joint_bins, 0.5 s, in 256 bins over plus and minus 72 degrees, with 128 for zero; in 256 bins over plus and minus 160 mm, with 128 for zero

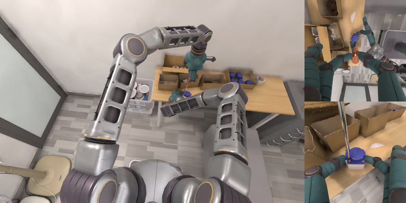R joints 20 90 23 96 25 -86 52, 804 -197 35, 73 -48 -49, -54 -84 3, 56, tips 0 -44 223, 37 138 227, 0 40 225, -37 125 232. L joints -8 73 37 61 -57 71 54, 798 -175 295, 2 -2 -100, -100 -4 -2, 19, tips 0 26 231, 37 -124 233, 0 -21 233, -37 -124 232. Torso joints 230. Camera 46 7 1167, 51 6 -86, 12 -99 0

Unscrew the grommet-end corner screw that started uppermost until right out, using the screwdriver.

128 128 128 128 128 128 128 52 128 128 128 128 128 128 128 128 128 128 128 128 121 125 115 127 138 124 206 5 128 128 128 128 128 128 128 128 128 128 128 128 128
